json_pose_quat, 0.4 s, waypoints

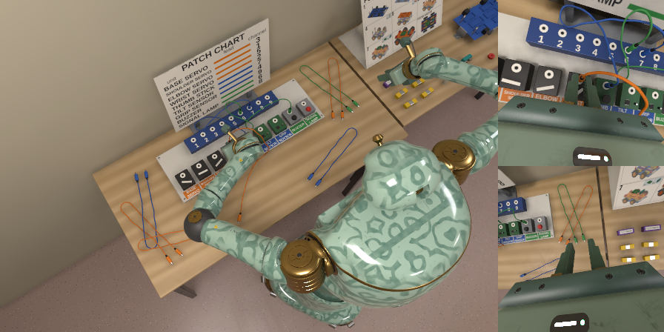R 418 -402 249, 49 5 -87, 8 -100 -1, 26. L 555 139 84, 57 0 -82, -1 -100 0, 11. Base. Camera 35 424 1412, 29 -21 -93, -55 -83 1
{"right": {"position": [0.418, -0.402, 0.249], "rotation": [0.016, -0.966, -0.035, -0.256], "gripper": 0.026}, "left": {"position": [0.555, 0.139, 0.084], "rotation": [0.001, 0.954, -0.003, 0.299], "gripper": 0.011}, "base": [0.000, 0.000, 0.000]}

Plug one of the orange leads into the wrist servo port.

{"right": {"position": [0.418, -0.401, 0.249]}, "left": {"position": [0.554, 0.139, 0.071], "rotation": [-0.001, 0.954, -0.007, 0.300], "gripper": 0.000}, "base": [0.000, 0.000, -0.001]}
